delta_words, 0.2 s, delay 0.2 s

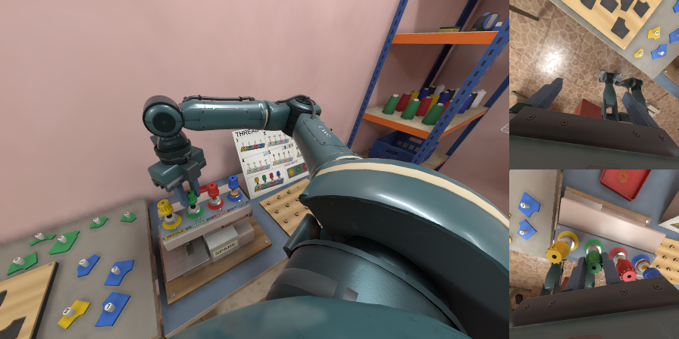R -164 316 302, 0 100 0, 48 0 88, 29. L -436 227 -158, 0 100 0, 63 0 78, 110. Base. Head -51 37. Camera 1339, 0 60 80, 100 0 0

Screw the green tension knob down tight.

R right 0 tipaway 1 cw 52 close 29 L right 0 E501500
